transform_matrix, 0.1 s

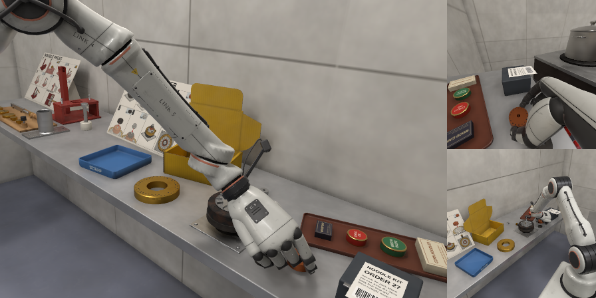R 583 -571 827, 48 -34 -81, -58 -82 0, 31, tips 21 32 177, 22 105 178, 9 64 89, -14 61 79, -31 59 72. Camera -5 -717 1285, 80 49 -36, 54 -84 7
matrix: 0.663 -0.575 0.478 0.583 -0.467 -0.818 -0.336 -0.571 0.584 -0.001 -0.812 0.827; gripper: 0.031; thumb: 0.021 0.032 0.177; index: 0.022 0.105 0.178; middle: 0.009 0.064 0.089; ring: -0.014 0.061 0.079; little: -0.031 0.059 0.072

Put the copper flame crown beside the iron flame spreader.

matrix: 0.668 -0.569 0.480 0.582 -0.463 -0.823 -0.330 -0.571 0.583 -0.002 -0.813 0.861; gripper: 0.032; thumb: 0.021 0.031 0.177; index: 0.022 0.107 0.178; ring: -0.014 0.062 0.079
